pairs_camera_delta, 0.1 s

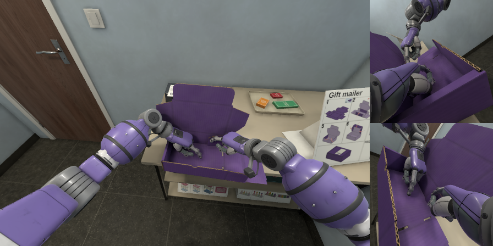R 161 117 586, -7 54 84, -54 -73 42, 0, tips 32 78 94, 30 112 119, 6 40 64, -10 38 59. L 4 133 623, 15 70 69, -98 2 19, 0, tips 33 -78 94, 29 -110 121, 5 -40 64, -10 -37 59. Base. Camera 1358, 0 -70 -72

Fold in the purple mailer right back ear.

R: position x=+20 y=+16 z=-17 rotation rx=-4.6 ry=-4.9 rz=-1.0 thumb thumb_x=+0 thumb_y=+0 thumb_z=+0 index index_x=-2 index_y=+2 index_z=+0 middle middle_x=+0 middle_y=+0 middle_z=+0 ring ring_x=+0 ring_y=-1 ring_z=+0 | L: position x=-2 y=+5 z=+4 rotation rx=+0.2 ry=-1.1 rz=+1.1 thumb thumb_x=+0 thumb_y=+0 thumb_z=+0 index index_x=-1 index_y=+9 index_z=+3 middle middle_x=+0 middle_y=-1 middle_z=+1 ring ring_x=+0 ring_y=+0 ring_z=+0 | base forward=+0 left=+0 turn_left=+0.0
